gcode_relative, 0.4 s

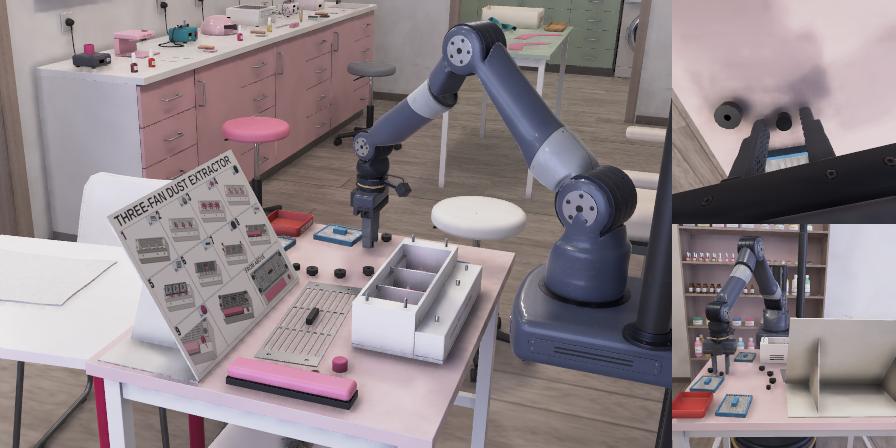R 543 -198 18, 0 0 -100, 0 100 0, 34. Base. Camera -3 1469 718, 33 -87 -35, -93 -36 2

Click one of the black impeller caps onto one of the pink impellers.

G91 G1 X0.2 Y0.3 Z-1.8
